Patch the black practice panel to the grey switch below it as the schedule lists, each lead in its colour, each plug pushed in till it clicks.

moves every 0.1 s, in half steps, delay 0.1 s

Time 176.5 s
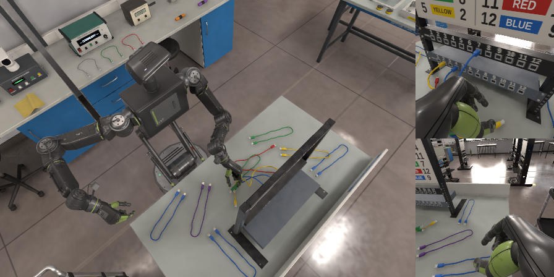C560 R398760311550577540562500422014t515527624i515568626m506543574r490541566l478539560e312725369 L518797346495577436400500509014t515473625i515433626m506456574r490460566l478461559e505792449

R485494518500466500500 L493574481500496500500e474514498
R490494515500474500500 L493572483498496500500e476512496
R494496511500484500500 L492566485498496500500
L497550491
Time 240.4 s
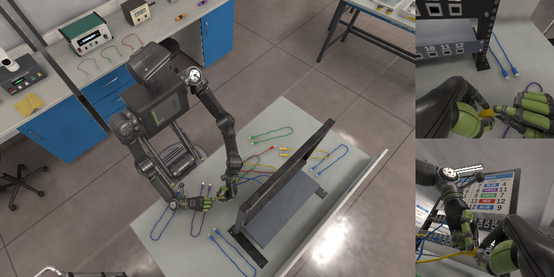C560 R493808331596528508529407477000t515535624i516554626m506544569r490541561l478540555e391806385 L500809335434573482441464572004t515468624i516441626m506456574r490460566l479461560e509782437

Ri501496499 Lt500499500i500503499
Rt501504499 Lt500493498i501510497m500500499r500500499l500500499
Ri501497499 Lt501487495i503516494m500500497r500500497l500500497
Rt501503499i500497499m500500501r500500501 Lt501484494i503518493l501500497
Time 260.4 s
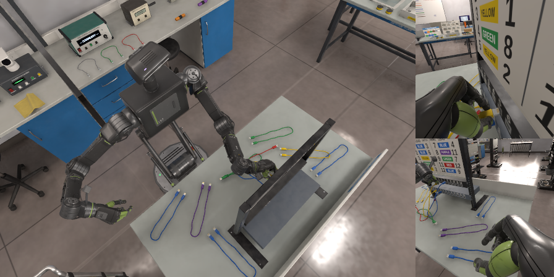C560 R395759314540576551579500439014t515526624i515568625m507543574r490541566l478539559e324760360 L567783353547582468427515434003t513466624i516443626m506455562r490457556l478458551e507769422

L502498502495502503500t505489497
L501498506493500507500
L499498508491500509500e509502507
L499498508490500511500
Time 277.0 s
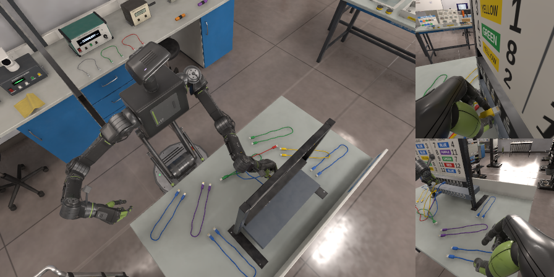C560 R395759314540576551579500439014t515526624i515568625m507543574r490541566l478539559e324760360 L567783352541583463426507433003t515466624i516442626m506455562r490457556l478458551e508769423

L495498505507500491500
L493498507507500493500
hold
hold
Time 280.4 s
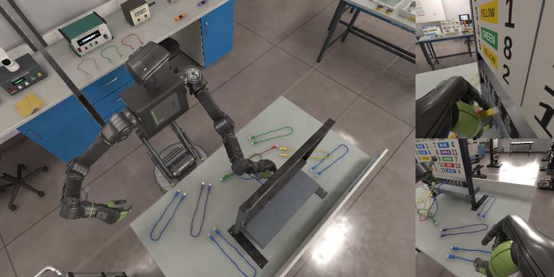C560 R395759314540576551579500439014t515526624i515568625m507543574r490541566l478539559e324760360 L567783352546583468427515434003t515466624i516442626m506455562r490457556l478458551e507769422

L497496506e505500505
L497496506e502502502
L497498506e500502500
hold
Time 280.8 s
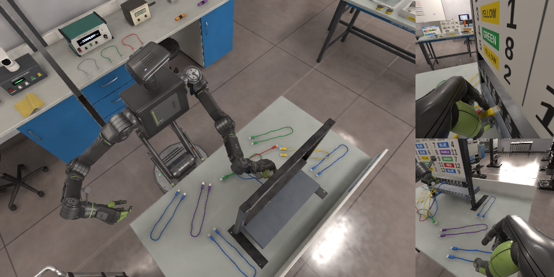C560 R395759314540576551579500439014t515526624i515568625m507543574r490541566l478539559e324761360 L567783353546583467427515434003t518466624i516442626m506455562r490457556l478458551e508770423

hold
Lt500489497
hold
L500496502498500502500
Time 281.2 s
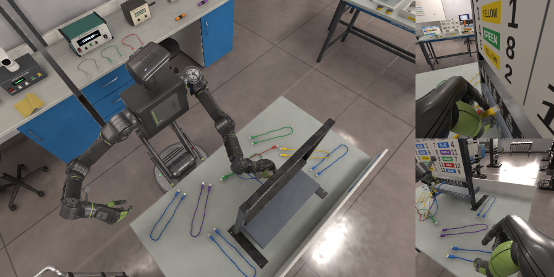C560 R395759314540576551579500439014t515526624i515568625m507543574r490541566l478539559e324761360 L566783353546583467427515434003t517466624i516442626m506455562r490457556l478458551e508770423

L500496502495500505500
L498496502493500507500
L497496504495500507500
L499496504497500504500
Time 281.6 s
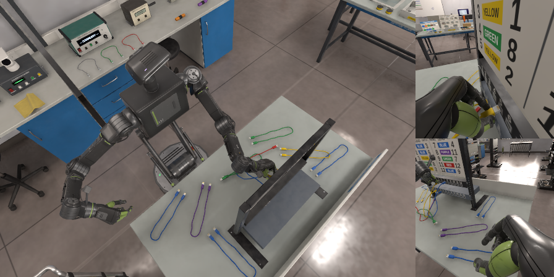C560 R395759314540576551579500439014t515526624i515568625m507543574r490541566l478539559e324761360 L566782353542583464426509433003t517466624i516442626m506455562r490457556l478458551e508770423

hold
hold
L502498502
L502498500
Lt499489496
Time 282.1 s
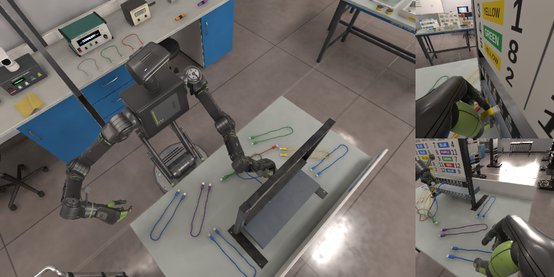C560 R395759314540576551579500439014t515526624i515568625m507543574r490541566l478539559e324761360 L566782353542583464426508433003t517466624i516442626m506455562r490457556l478458551e508769423

L502498500
hold
hold
hold
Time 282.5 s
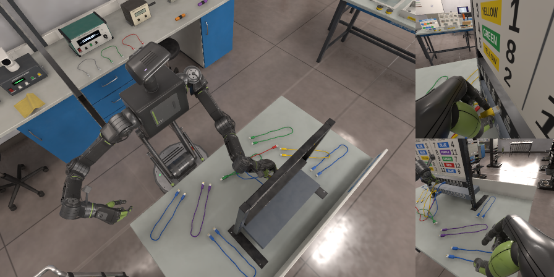C560 R395759314540576551579500439014t515526624i515568625m507543574r490541566l478539559e324761360 L567782352542583464426508433003t516466624i516442626m506455562r490457556l478458551e508769423

hold
L502498502
L502500502
L502502502
L500502502
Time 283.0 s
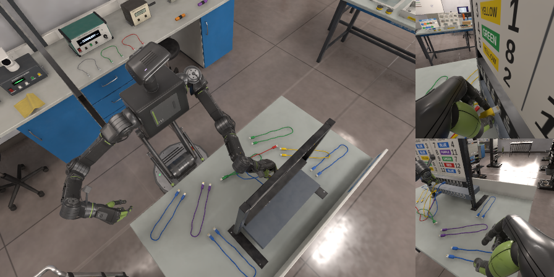C560 R395759314540576551579500439014t515526624i515568625m507543574r490541566l478539559e324761360 L567783352542583464426508433003t516466624i516442626m506455562r490457556l478458551e508769423

L500502502
hold
hold
hold
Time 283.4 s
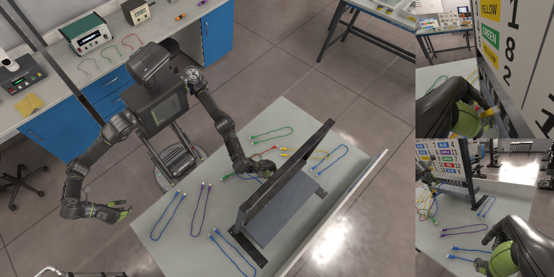C560 R395759314540576551579500439014t515526624i515568625m507543574r490541566l478539559e324761360 L567783352542583464426508433003t516466624i516442626m506455562r490457556l478458551e508769423

L502500502
hold
L502498500
L502496498
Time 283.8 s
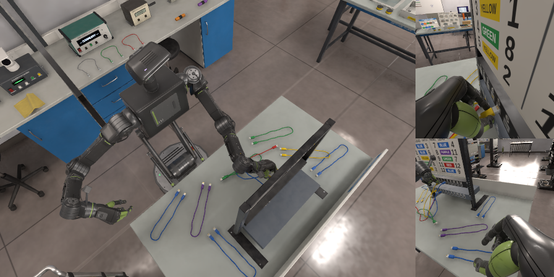C560 R395759314540576551579500439014t515526624i515568625m507543574r490541566l478539559e324761360 L567783352542583464426508433003t516466624i516442626m506455562r490457556l478458551e508769423

hold
L504494499
hold
hold
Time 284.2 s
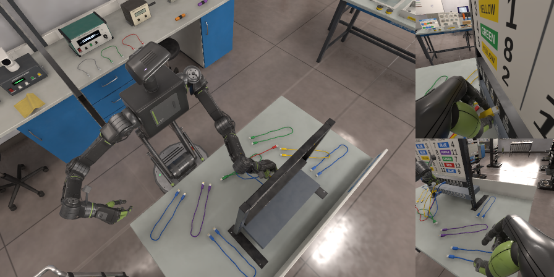C560 R395759314540576551579500439014t515526624i515568625m507543574r490541566l478539559e324761360 L567783352542583464426508433003t514466623i516442626m506455562r490457556l478458551e508768422

hold
L500498502
L497500506
L497502506
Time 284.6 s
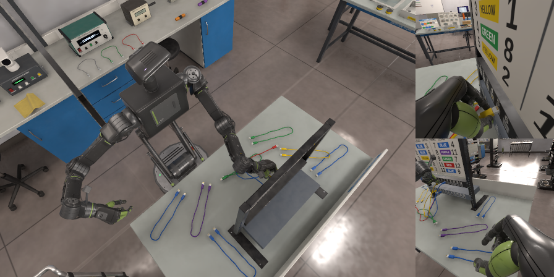C560 R395759314540576551579500439014t515526624i515568625m507543574r490541566l478539559e324760360 L567783352542583464426508433003t515466623i516442626m506455562r490457556l478458551e508769423

hold
L499500504
L502500502
L502500500
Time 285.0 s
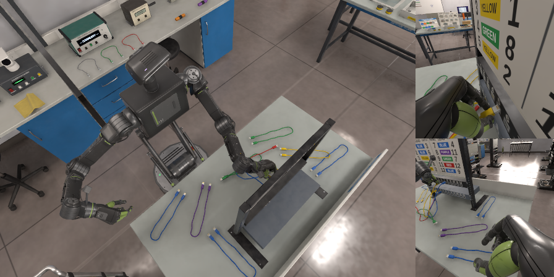C560 R395759314540576551579500439014t515526624i515568625m507543574r490541566l478539559e324761360 L567784352542583464426508433003t516466623i516442626m506455562r490457556l478458551e508769423

L502498498
hold
hold
hold
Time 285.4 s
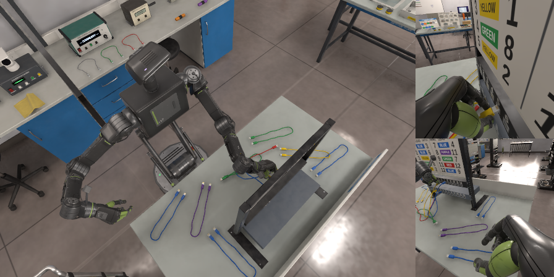C560 R395759314540576551579500439014t515526624i515568625m507543574r490541566l478539559e324761360 L567784352542583464426508433003t515466623i516442626m506455562r490457556l478458551e508769423

L502494500
L500492502
L500492502t502490498i502513496
L500492502
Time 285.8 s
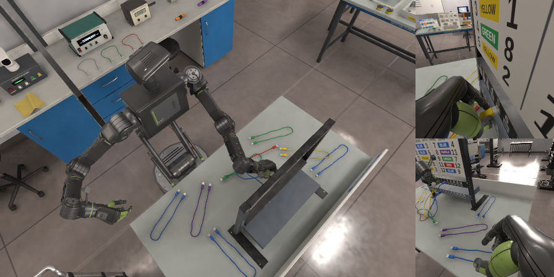C560 R395759314540576551579500439014t515526624i515568625m507543574r490541566l478539559e324761360 L567783352542583464426508433003t515466623i516442626m506455562r490457556l478458551e508769423

L500490502
L502490502
L502490502
hold
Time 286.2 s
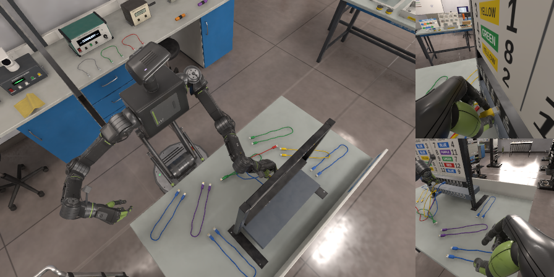C560 R395759314540576551579500439014t515526624i515568625m507543574r490541566l478539559e324761360 L567782352542583464426508433003t515466624i516442626m506455562r490457556l478458551e508768422

hold
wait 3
L502492502
L502490500
L504492499
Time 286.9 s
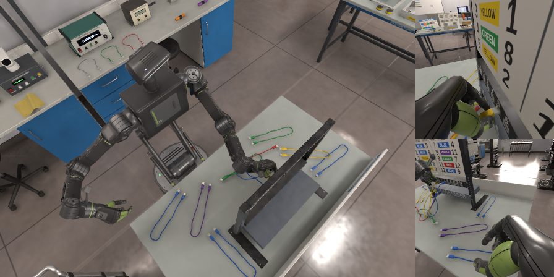C560 R395759314540576551579500439014t515526624i515568625m507543574r490541566l478539559e324761360 L567782352542583464426508433003t515466624i516442626m506455562r490457556l478458551e508768422

L504494499
L505494497
L505494495
L505494497
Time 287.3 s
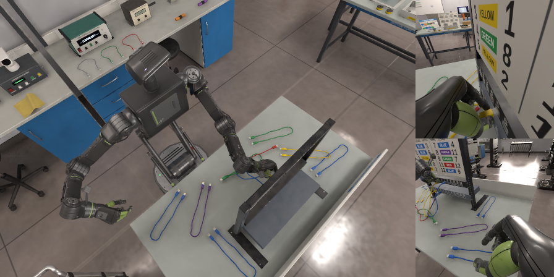C560 R395759314540576551579500439014t515526624i515568625m507543574r490541566l478539559e324761360 L567781351542584464426508433003t514466624i516442626m506455562r490457556l478458551e508767422

hold
hold
hold
Lt504490497
L503496496t505484494i503519492m500501501r500500501l500500501
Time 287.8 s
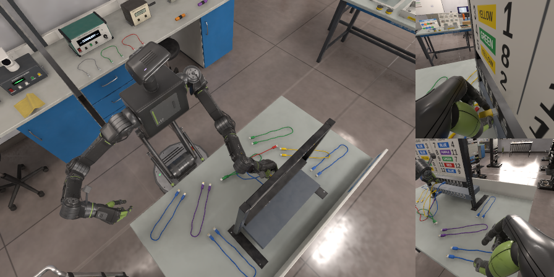C560 R395759314540576551579500439014t515526624i515568625m507543574r490541566l478539559e324760360 L568781351542584464426508433003t514466624i516442626m506455562r490457556l478458551e508767421

L503496492t506473489i506529486m500501502e505488497
L504494488t507469485i507533482m500500501e507482495
L504494484i507534482e503482494
L502496484498502500500r500500499l501500499e501482490
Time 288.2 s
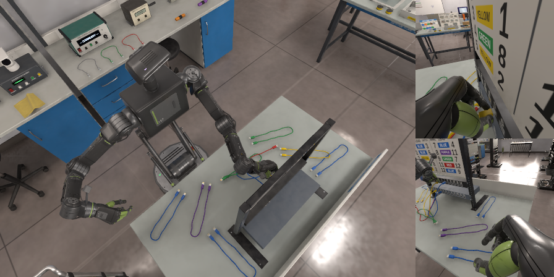C560 R395759314540576551579500439014t515526624i515568625m507543574r490541566l478539559e324760360 L568781350542584465427509433000t514464623i516442626m507455563r490457557l478458552e509764421

L503496480t506471486m500500499e501480490
L507496479e502478488
L508498477e502478488
L506498477t505471486e501480490
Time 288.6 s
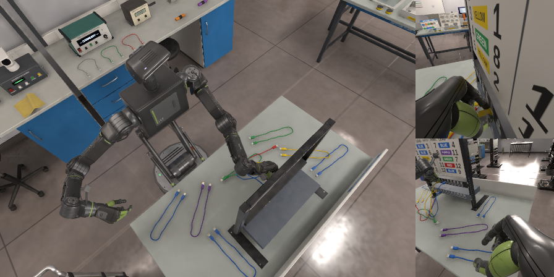C560 R395759315540576551579500439014t515526624i515568625m507543574r490541566l478539559e324760360 L569781349542584465427509432000t514463623i515441626m507455563r490457556l479458551e510761419

L505498479e501484492
L506498477e499486494
Le499488494
hold
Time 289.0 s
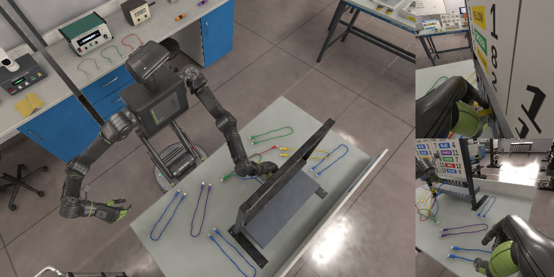C560 R394759315540576551579500439014t515526624i515568625m507543574r490541566l478539559e324760360 L569781349542584466428509431000t513462623i515440626m507455563r490457556l479458551e510759419

hold
L506498487
L503498494
L502498502
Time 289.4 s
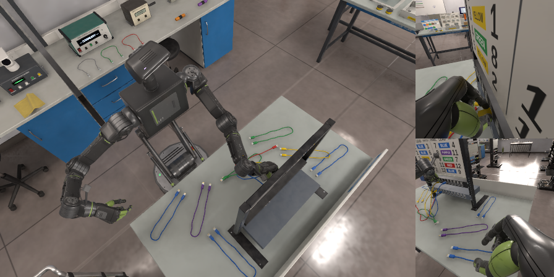C560 R395759315540576551579500439014t515526624i515568625m507543574r490541566l478539559e324760360 L569781349542584465427509432000t513462623i515440626m507455563r490457556l479458551e511760420

L499498508
L499496508
L499496506
hold
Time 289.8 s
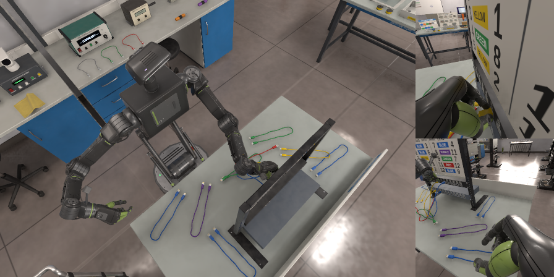C560 R395759314540576551579500438014t515526624i515568625m507543574r490541566l478539559e324761360 L569781349542583464426508433000t515463623i516441626m507455562r490457556l479458551e512763422

hold
L502496502
Lt502477490i505527488
L502496502t501492497i502509497
Lt500501500i500499500
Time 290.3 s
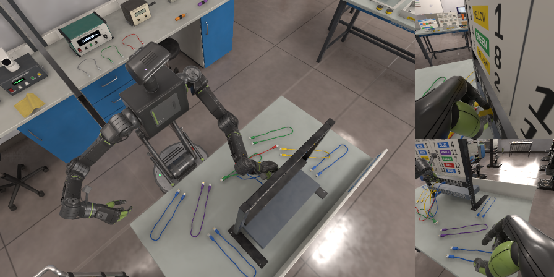C560 R395759314540576551579500439014t515526624i515568625m507543574r490541566l478539559e324761360 L569781349542583464426508433001t515464623i516441626m507455562r490457556l479458551e512762422

Lt500503500i499496500
Lt500504500i499495500
Lt501504500i499495499m500501505r500502504l500501504
Lt501504500i500498499m500501504r500501504l500501503
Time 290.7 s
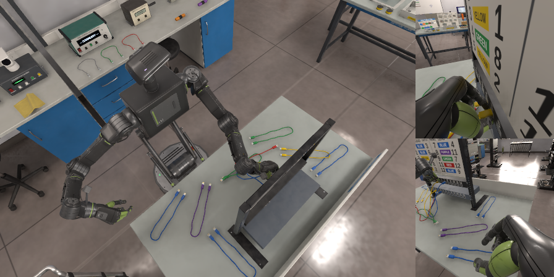C560 R395759314540576551579500439014t515526624i515568625m507543574r490541566l478539559e324761360 L569781349542583464426508433007t514468623i515437626m507455563r490457556l479458551e512762422

Lt501501501m500501508r500502507l501502506
Li500501500m500500505l500501503
Li500501500m500500504r500500504l500500503
Lm500500502r500500502l500500502
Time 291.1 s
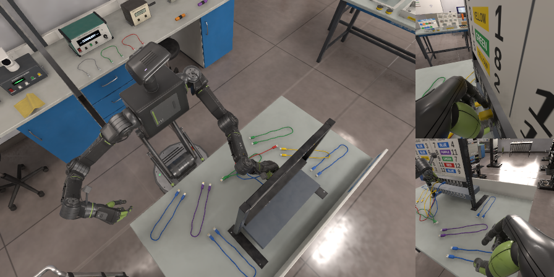C560 R395759314540576551579500439014t515526624i515568625m507543574r490541566l478539559e324761360 L569781349542583464426508433009t515470624i515436626m507457570r490459563l479460556e512762422

Li500501500m500500502r500500502
Lm500500502l500500502
Lm499500502r500500502l500500501
L497492506m499500502l500500501
L495484509t500504500i500496500
L487474518498500500500
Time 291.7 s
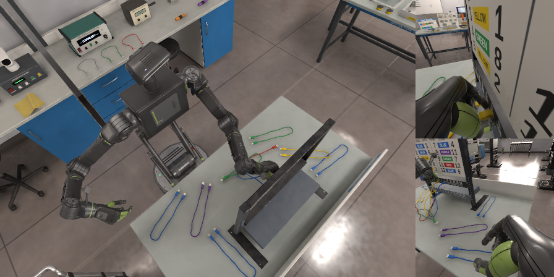C560 R395759314540576551579500439014t515526624i515568625m507543574r490541566l478539559e324761360 L569780350542583464426508433008t515470624i515436626m506457574r490459566l478460559e513763423

L477466529496500499500
L463462545492500499500
L451462557488500498500
L446464563486500500500
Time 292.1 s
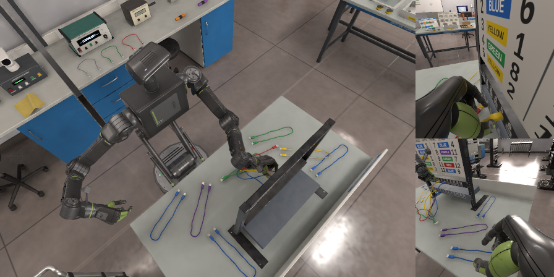C560 R395759314540576551579500439014t515526624i515568625m507543574r490541566l478539559e324761360 L563773356543581460426506433014t515473624i516433626m506457574r490459566l478460559e515769429

L449466559486500500500e456562512
L460474549490500499500e432564494
L475486535494498499500e445542490
L489492517e473516494
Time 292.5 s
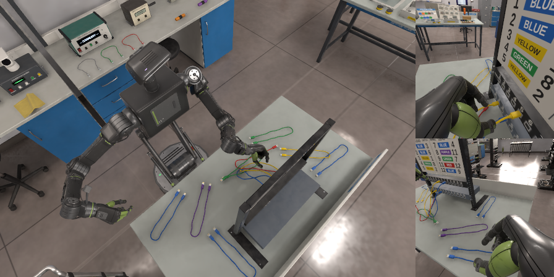C560 R395759314540576551579500439014t515526624i515568625m507543574r490541566l478539559e324761360 L553766367543577452425500434014t515473624i515433626m506457574r490459566l478460559e506780431

hold
L501500504
hold
hold
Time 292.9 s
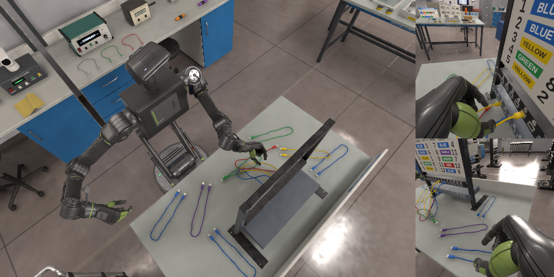C560 R395759314540576551579500439014t515526624i515568625m507543574r490541566l478539559e324760360 L552766368543577452426500433014t515473624i515433626m506457574r490459566l478460559e505781431

Rt500497501i500504502
Rt500486502i499516502
Rt500474501i499525501
Rt500470499i500532497
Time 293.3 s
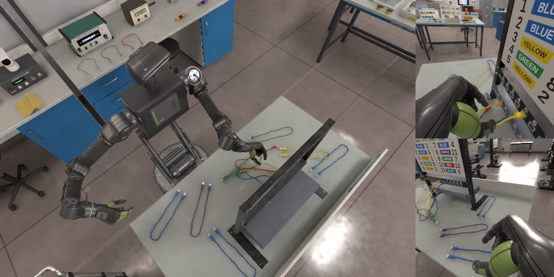C560 R395759314540576551579500439034t515514626i514582627m507543574r490541566l478539559e324761360 L552766368543577452426500433014t515473624i515433626m506457574r490459566l478460559e505781431

Rt501477498
Rt500484497i501513497
hold
hold
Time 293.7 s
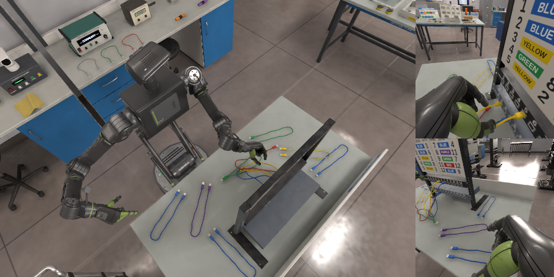C560 R395759314540576551579500439070t515489623i515605624m506543574r490541566l478539559e324760360 L552766368543577452426500433014t515473624i515433626m506457574r490459566l478460559e505780431

R513504510498500502500t500507501i500496501 L492490511e481506491
R528512518495502503500t500516501i500489502 L484482524e464514486
R550524530495502505500t500515499i500489501 L476476541500506500500e457524491
R569532541493504505500t500511495i500487496 L475476555500512500500e463528504
